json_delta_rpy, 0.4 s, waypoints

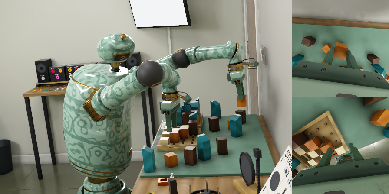R 381 -99 119, -4 1 -100, -23 -97 0, 54. L 683 74 194, 13 -2 -99, -17 -99 0, 37. Base. Camera 608 -1713 638, -19 95 -23, 98 17 -10

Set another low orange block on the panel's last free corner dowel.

{"right": {"position": {"x": 3.4, "y": -105.5, "z": -3.0}, "rotation": {"roll": 0.5, "pitch": 3.1, "yaw": -24.5}}, "left": {"position": {"x": -121.5, "y": -81.8, "z": 17.9}, "rotation": {"roll": 0.1, "pitch": 0.4, "yaw": 4.6}, "grip": 0.00}, "base": {"forward": 0.0, "left": -0.1, "turn_left": 0.0}}
